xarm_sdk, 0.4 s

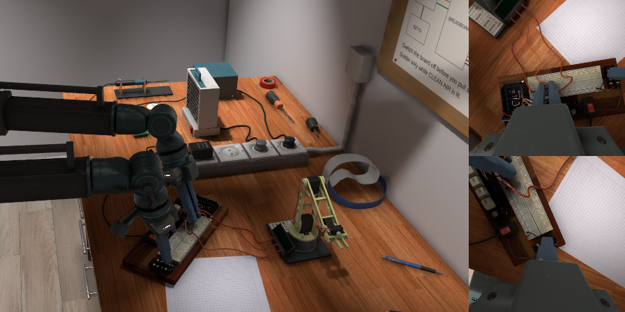R 797 -230 797, 20 6 -98, 30 -95 0, 0. L 888 -124 810, 27 -28 -92, -73 -69 0, 7. Camera 584 -1073 1619, 32 78 -54, 94 -32 9
right.set_servo_cartesian([797.2, -229.9, 796.7, 179.8, -12.0, 17.7])
right.set_gripper_position(0)
left.set_servo_cartesian([887.9, -123.5, 810.1, -179.7, -22.8, -46.8])
left.set_gripper_position(70)

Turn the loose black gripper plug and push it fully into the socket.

right.set_servo_cartesian([797.5, -230.5, 794.8, 179.8, -9.2, 17.7])
right.set_gripper_position(25)
left.set_servo_cartesian([887.5, -124.4, 805.0, -179.5, -19.3, -46.3])
left.set_gripper_position(0)
